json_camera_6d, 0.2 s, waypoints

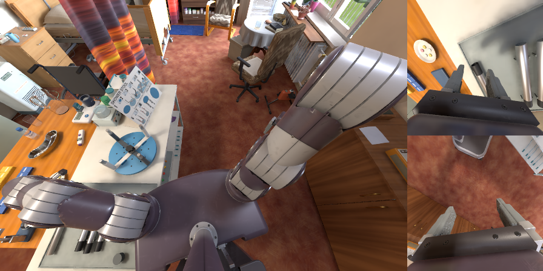R 331 7 611, 0 51 86, -74 -58 34, 94. L -764 313 749, -19 48 86, 81 57 -14, 50. Base. Camera 927, 0 -50 -87
{"right": {"position": [0.331, 0.007, 0.611], "rotation": [-0.669, 0.640, -0.379, -0.743, -0.576, 0.340], "gripper": 0.094}, "left": {"position": [-0.764, 0.313, 0.749], "rotation": [0.555, -0.670, 0.493, 0.811, 0.568, -0.140], "gripper": 0.050}, "base": [0.000, 0.000, 0.000]}

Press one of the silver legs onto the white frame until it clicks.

{"right": {"position": [0.331, 0.006, 0.611], "rotation": [-0.669, 0.639, -0.380, -0.744, -0.576, 0.340], "gripper": 0.094}, "left": {"position": [-0.776, 0.333, 0.742], "rotation": [0.308, -0.793, 0.525, 0.930, 0.367, 0.009], "gripper": 0.050}, "base": [0.000, 0.000, 0.000]}
